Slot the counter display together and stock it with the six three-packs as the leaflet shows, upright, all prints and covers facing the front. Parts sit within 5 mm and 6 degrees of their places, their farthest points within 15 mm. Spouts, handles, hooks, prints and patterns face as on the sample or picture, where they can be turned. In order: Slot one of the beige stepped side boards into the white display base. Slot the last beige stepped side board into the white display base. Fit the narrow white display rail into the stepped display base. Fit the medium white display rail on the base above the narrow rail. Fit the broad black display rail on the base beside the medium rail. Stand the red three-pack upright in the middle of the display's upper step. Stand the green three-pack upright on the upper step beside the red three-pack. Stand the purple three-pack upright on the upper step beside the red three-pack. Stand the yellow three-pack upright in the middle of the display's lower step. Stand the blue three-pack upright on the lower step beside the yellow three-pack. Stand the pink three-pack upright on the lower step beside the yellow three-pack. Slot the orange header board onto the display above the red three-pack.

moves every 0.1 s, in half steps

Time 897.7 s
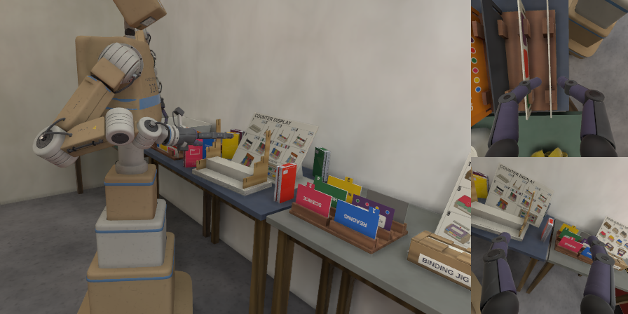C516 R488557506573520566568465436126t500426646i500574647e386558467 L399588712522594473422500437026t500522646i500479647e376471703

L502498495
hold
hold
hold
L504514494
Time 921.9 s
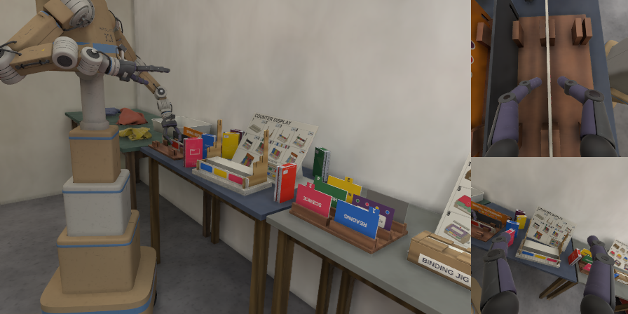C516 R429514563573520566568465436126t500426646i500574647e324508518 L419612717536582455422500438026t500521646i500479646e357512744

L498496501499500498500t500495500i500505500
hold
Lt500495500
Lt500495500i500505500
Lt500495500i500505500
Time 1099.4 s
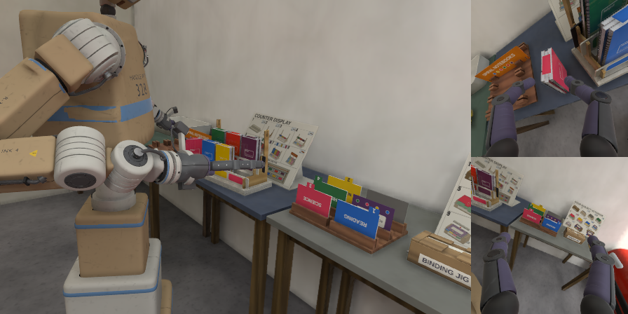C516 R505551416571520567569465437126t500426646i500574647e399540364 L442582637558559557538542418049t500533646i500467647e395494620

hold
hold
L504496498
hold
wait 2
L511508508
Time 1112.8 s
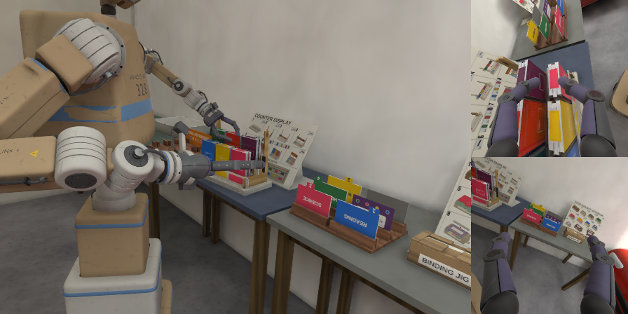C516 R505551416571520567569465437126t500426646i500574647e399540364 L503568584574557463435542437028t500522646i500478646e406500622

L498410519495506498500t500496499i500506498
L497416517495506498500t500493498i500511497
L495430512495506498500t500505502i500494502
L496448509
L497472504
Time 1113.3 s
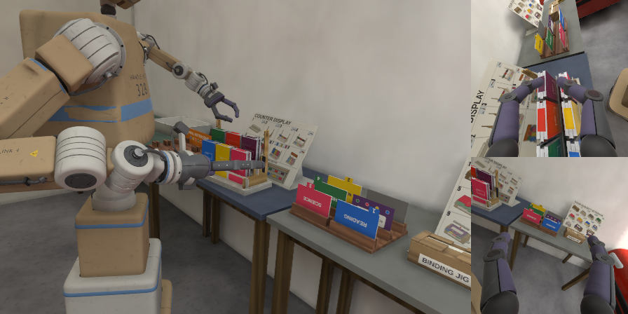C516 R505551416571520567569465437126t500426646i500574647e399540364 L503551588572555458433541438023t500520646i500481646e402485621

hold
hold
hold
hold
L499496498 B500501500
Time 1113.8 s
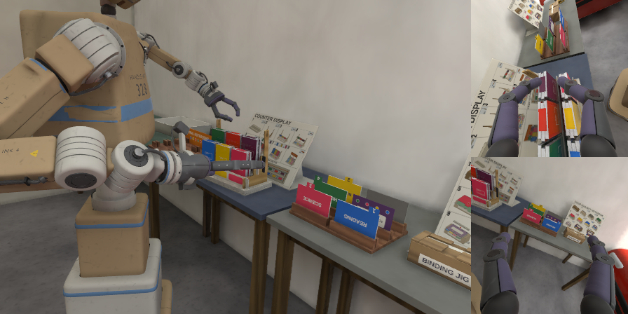C516 R505551416571520567569465437126t500426646i500574647e399540364 L503551588572554458433540438026t500521646i500479646e402485621

B499505500
B498511500
B497517500
B496523500
B495528500
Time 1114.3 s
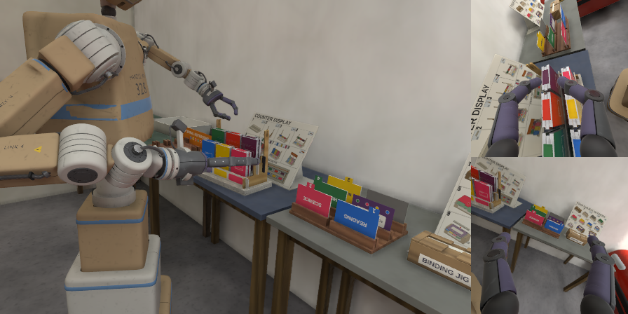C516 R502551424571520567569465437126t500426646i500574647e397540371 L500550596572554458433541438026t500521646i500479646e399485627

B495533500
B494539500
B493543500
B492547500
B491550500
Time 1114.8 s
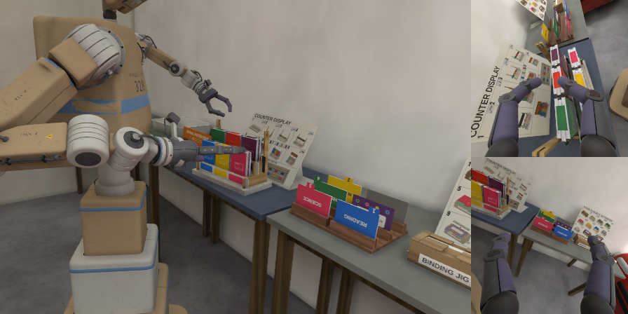C516 R495551445571520567569465437126t500426646i500574647e390540391 L493550617572554458433541438026t500521646i500479646e393485648

B491553500
B490557499
B490559499
B489561500
B489562500
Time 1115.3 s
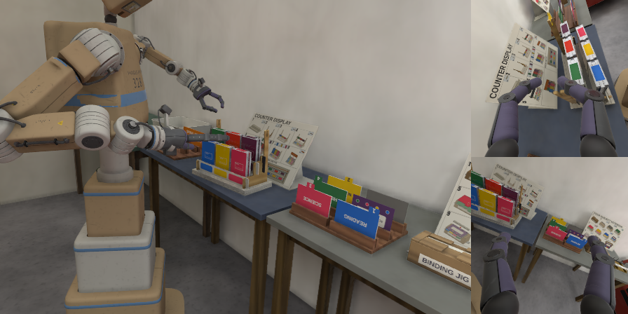C516 R485551474571520567569465437126t500426646i500574647e380540420 L483550646572554458433541438026t500521646i500479646e383485676

B489564500
B490562500
B490561500
B490561500
B490558500
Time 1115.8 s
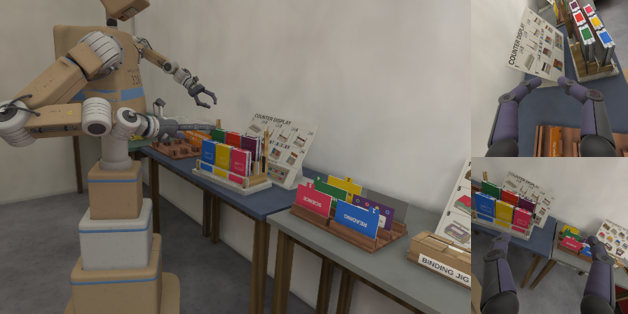C516 R474551506572520567569465437126t500426646i500574647e370540451 L472550678572554457433541438026t500521646i500479646e372485708

B490557500
B491553500
B491551500
B492545500
B493543500
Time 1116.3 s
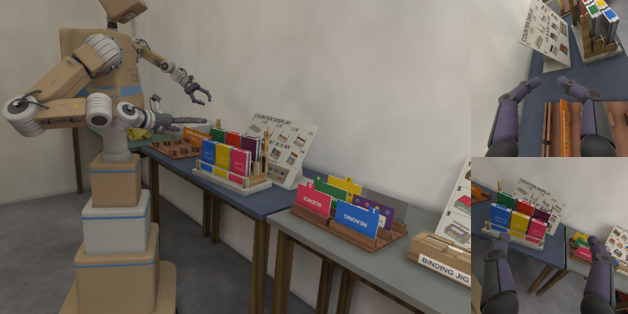C516 R465551532572520567569465437126t500426646i500574647e360540478 L463550704572554457433541438026t500521646i500479646e363485735

B494537500
B494533500
B495527500
B496521500
B498516500
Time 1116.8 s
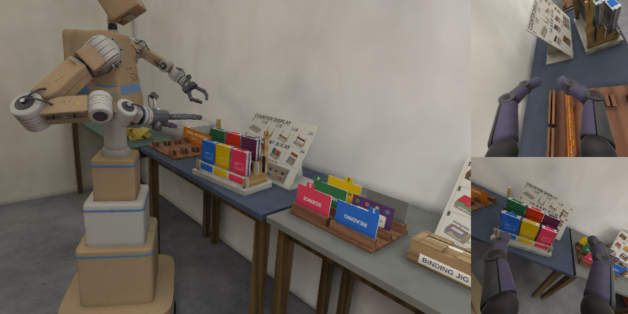C516 R460551546572520567569465437126t500426646i500574647e355540493 L458550718572554457433541438026t500521646i500479646e358485750

B499510499
B499504499
hold
hold
L497498499
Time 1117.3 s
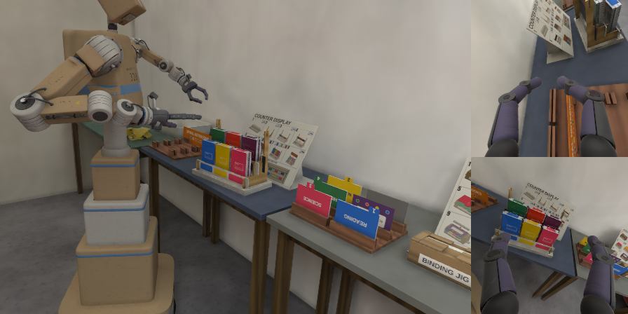C516 R460551547572520567569465437126t500426646i500574647e354540496 L458550719572554457433541438026t500521646i500479646e357485753

hold
hold
hold
hold
L494512514496502504500
L488530535490502507500
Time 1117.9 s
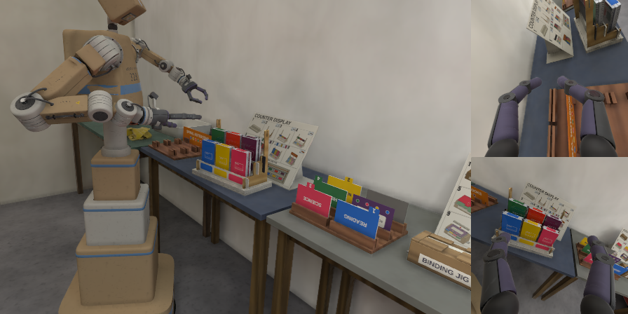C516 R460551547572520567569465437126t500426646i500574647e354540496 L458551720571555456432539438026t500521646i500479646e357485753

L481548556486504512500
L474558569485504514500
L465564573483504515500
L459568570483504515500
L458572568483504515500
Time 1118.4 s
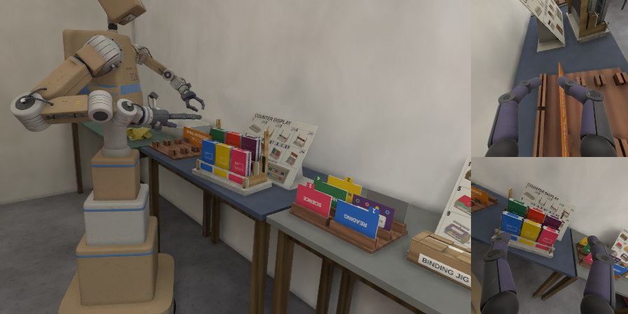C516 R460551548572520567569465437126t500426646i500574647e354540496 L450567738563556446426521436026t500521646i500479646e360496754

L458572564486504516500
L463564552489502514500
L471552537490502512500
L476546528492504511500
L479538526495504512500
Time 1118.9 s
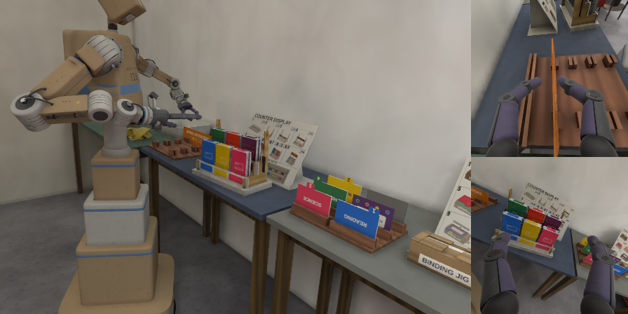C516 R460551548572520567569465437126t500426646i500574647e354540496 L441584751555555437423505436026t500522646i500479646e373513752

L484530526499504512500
L489518519502504508500
L495504507
hold
hold
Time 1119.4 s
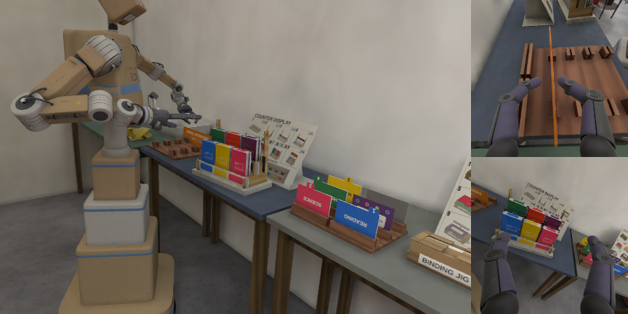C516 R460551548572520567569465437126t500426646i500574647e354540496 L438589755551557436421500438026t500522646i500479646e383515749

hold
L510508484
L521520470
L527530460
L529532459
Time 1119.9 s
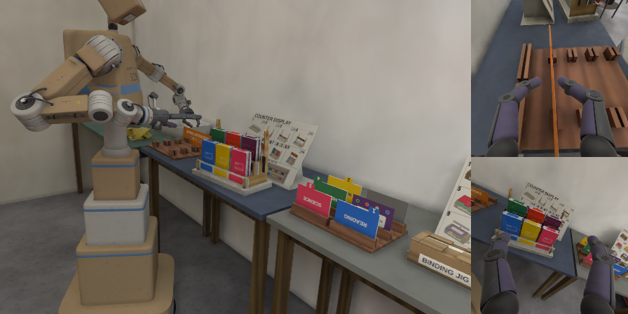C516 R460551548572520567569465437126t500426646i500574647e354540496 L443594749550557436421500438026t500522646i500479646e384518748

L529532459
L527528464
L523526466
L520520472
L512510483
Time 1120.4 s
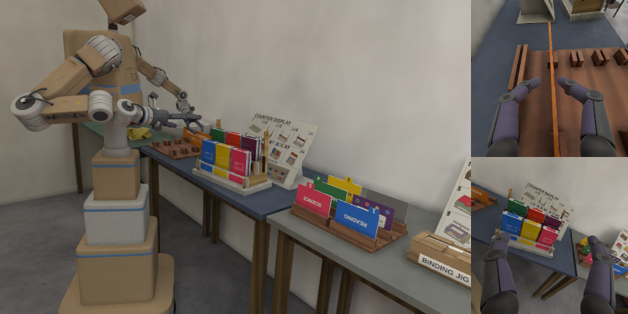C516 R460551548572520567569465437126t500426646i500574647e354540496 L450602740550557436421500438026t500522646i500479646e387524745

hold
hold
Lt500495500i500504500
hold
Lt500495500i500505500
Lt500495500i500505500
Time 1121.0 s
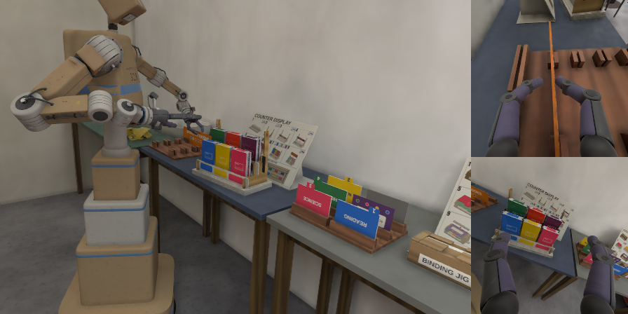C516 R460551548572520567569465437126t500426646i500574647e354540496 L450602740551558436421500438018t500517646i500482646e387524745

Lt500495500i500505500
Lt500499500i500505500
Li500505500
L499498498i500505500
Li500505500
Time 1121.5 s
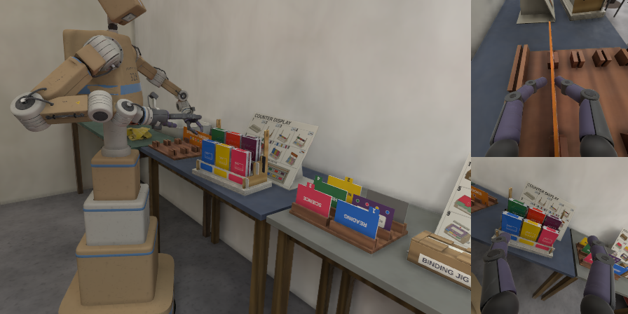C516 R460551548572520567569465437126t500426646i500574647e354540496 L450602740551558436421500438010t500516647i500489647e387524745

Li500505500
Li500505500
Lt500495498i500505498
Lt500484493i500518489
Lt500473486i500532477
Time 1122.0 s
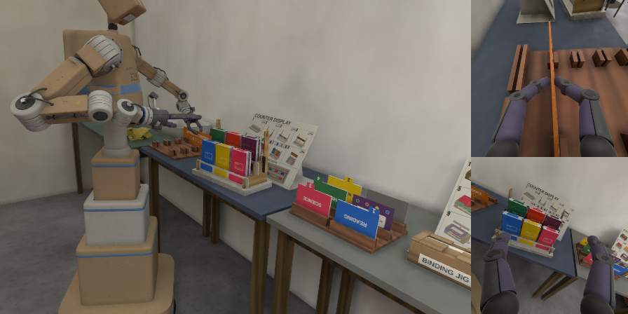C516 R460551547572520567569465437126t500426646i500574647e354540496 L450602740550558436421500438000t500514646i500497645e387524745

Lt500467480i500538468
Lt500469480
L500496500499500498500t500469480
hold
Lt500470481
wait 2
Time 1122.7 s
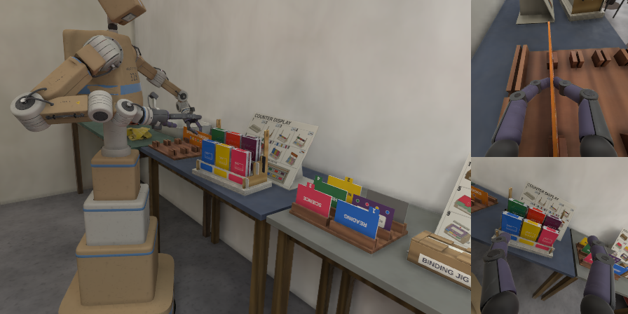C516 R460551547572520567569465437126t500426646i500574647e354540496 L450602740550557435421500438000t500511645i500498644e388525745

L500476500
L500454500
L500446500
L499452498
L499466498
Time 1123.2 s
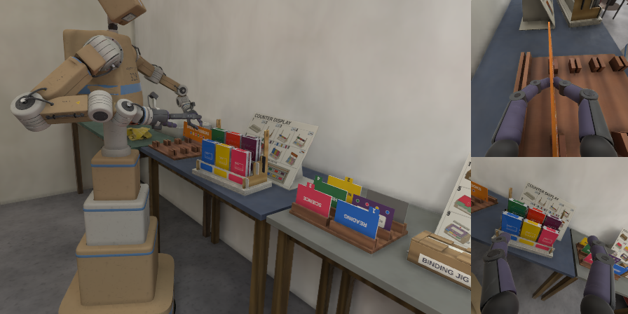C516 R460551548572520567569465437126t500426646i500574647e354540496 L450594740551557436421500438000t500511645i500498644e382520748

hold
hold
hold
L512484483500504500500
L527470464499506503500
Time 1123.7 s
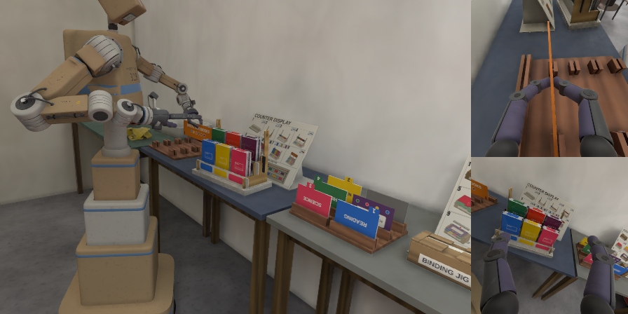C516 R460551548572520567569465437126t500426646i500574647e354540496 L451591739550557435421500439000t500511645i500498644e382519749

L545458446499506503500
L556450434499508503500
L561444425500508504500
L560442423500506504500
L558442420499506503500
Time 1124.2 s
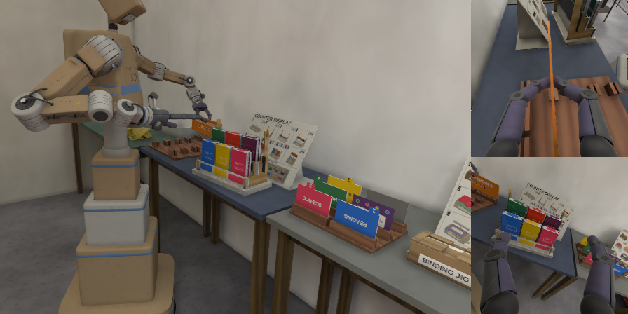C516 R460551548572520567569465437126t500426646i500574647e354540496 L465579722544559432417497444000t500511645i500498644e387517748

L559442417499506503500
L558444415
L556446416500502500500
L555448417
L554452415
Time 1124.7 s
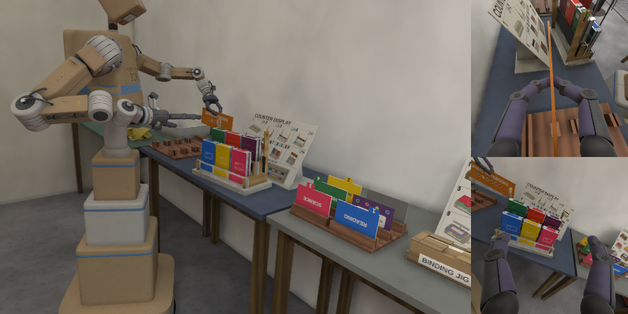C516 R460551547572520567569465437126t500426646i500574647e354540496 L481566700541559430415496447000t500511645i500498644e398517743

L555454414
L557456413501498497500
L558458411
L556460411501496497500e555490457
L555460408500494496500
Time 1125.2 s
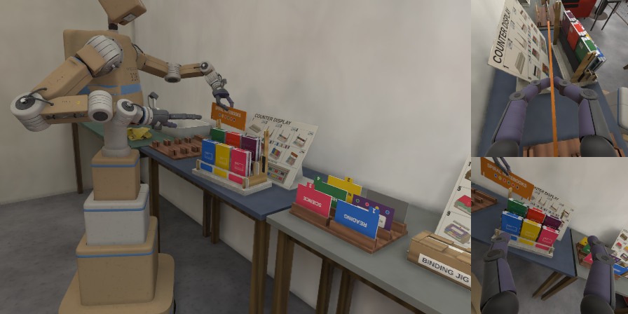C516 R460551547572520567569465437126t500426646i500574647e354540496 L497555677542559431416497446000t500511645i500498644e414516733

L550462408499494494500
L546462403499492494500
L543466403499492494500
L537466403499492494500
L530470400498490496500
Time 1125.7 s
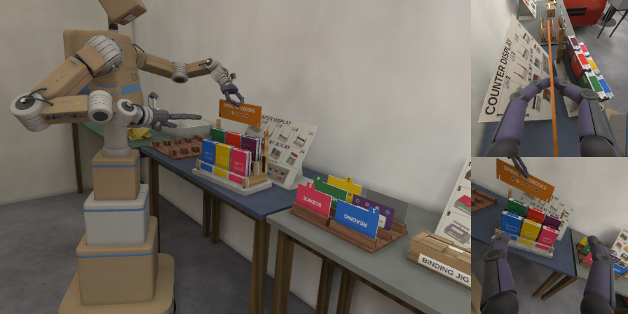C516 R460551547572520567569465437126t500426646i500574647e354540496 L510546651549557434420500441000t500511645i500498644e426515718

L522472397498488496500
L515472392498490496500e534492434
L504478395500490500500
L496484402501490502500
L490490422499492503500e517510436
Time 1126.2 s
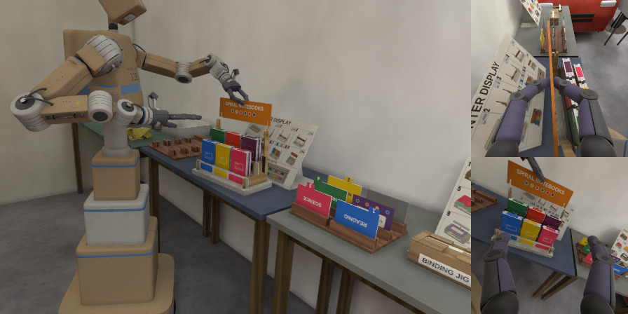C516 R460551547572520567569465437126t500426646i500574647e354540496 L514541624555556439426500433000t500511645i500498644e434514701

L490494445499494503500e509516446
L490498471
hold
L497498504500500500500
hold
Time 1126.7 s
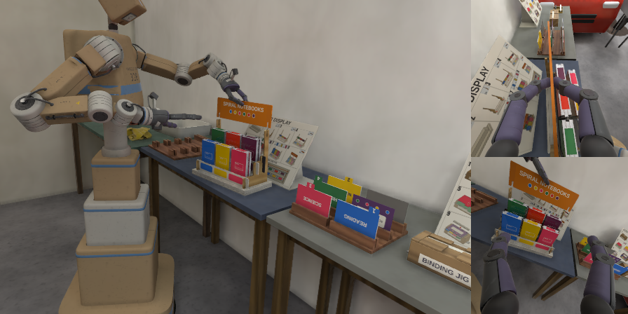C516 R460551547572520567569465437126t500426646i500574647e354540496 L513541616556557440427499431000t500511645i500498644e436516694

L496496502
hold
hold
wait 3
L496496504
L496496506
